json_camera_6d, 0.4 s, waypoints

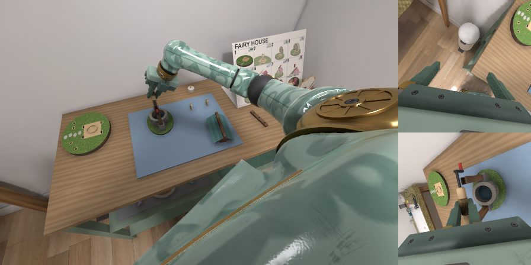R -189 -149 635, -57 46 68, 79 9 60, 17. L -528 251 339, -30 26 92, 74 -55 40, 110. Base. Camera 592, 0 -59 -81
{"right": {"position": [-0.189, -0.149, 0.635], "rotation": [-0.220, -0.882, 0.417, 0.792, 0.088, 0.604], "gripper": 0.017}, "left": {"position": [-0.528, 0.251, 0.339], "rotation": [-0.607, -0.794, 0.026, 0.735, -0.549, 0.398], "gripper": 0.110}, "base": [0.000, 0.000, 0.000]}

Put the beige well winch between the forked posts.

{"right": {"position": [-0.189, -0.145, 0.638], "rotation": [-0.217, -0.887, 0.408, 0.788, 0.088, 0.610], "gripper": 0.000}, "left": {"position": [-0.528, 0.251, 0.340], "rotation": [-0.607, -0.794, 0.026, 0.735, -0.549, 0.398], "gripper": 0.110}, "base": [0.000, 0.000, 0.000]}
